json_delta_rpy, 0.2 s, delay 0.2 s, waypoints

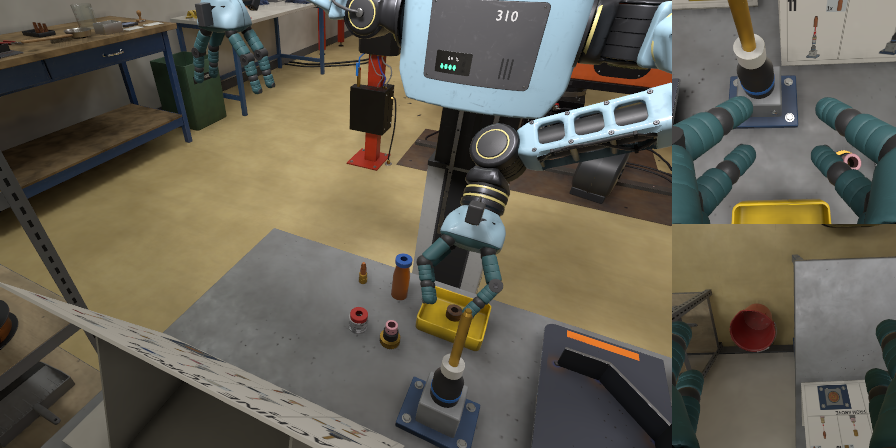R 365 -371 347, 0 0 -100, 0 100 0, 112, tips 19 -66 131, 19 66 131, -19 66 131, -19 -66 131. L 510 94 145, 71 -1 -71, -1 -100 0, 38, tips 18 27 131, 19 -27 131, -19 -28 131, -19 27 131. Base. Camera 914 136 554, -71 -39 -59, -48 88 0

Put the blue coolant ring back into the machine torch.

{"right": {"position": {"x": 0.7, "y": -0.9, "z": -0.3}, "rotation": {"roll": 0.0, "pitch": -0.1, "yaw": 0.0}, "thumb": {"thumb_x": 0.0, "thumb_y": 0.1, "thumb_z": 0.0}, "index": {"index_x": 0.0, "index_y": -0.1, "index_z": 0.1}, "middle": {"middle_x": 0.0, "middle_y": -0.1, "middle_z": 0.0}, "ring": {"ring_x": 0.0, "ring_y": 0.1, "ring_z": 0.0}}, "left": {"position": {"x": -82.4, "y": -78.8, "z": 0.0}, "rotation": {"roll": 0.2, "pitch": 0.1, "yaw": 0.4}, "thumb": {"thumb_x": 0.0, "thumb_y": 0.3, "thumb_z": 0.0}, "index": {"index_x": 0.0, "index_y": -0.4, "index_z": 0.0}, "middle": {"middle_x": 0.0, "middle_y": -1.0, "middle_z": 0.2}, "ring": {"ring_x": 0.0, "ring_y": 0.8, "ring_z": -0.2}}, "base": {"forward": -0.1, "left": 0.2, "turn_left": 0.0}}
